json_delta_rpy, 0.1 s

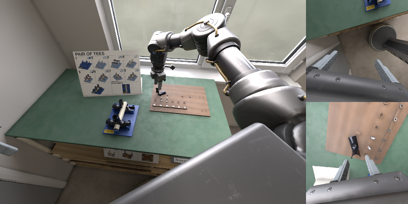R 637 -311 110, -1 0 -100, -100 4 1, 48. L 420 290 334, 0 0 -100, -87 -50 0, 110. Base. Camera 119 -33 656, 57 -27 -77, -43 -90 0

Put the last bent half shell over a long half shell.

{"right": {"position": {"x": 1.2, "y": -1.4, "z": -3.2}}}
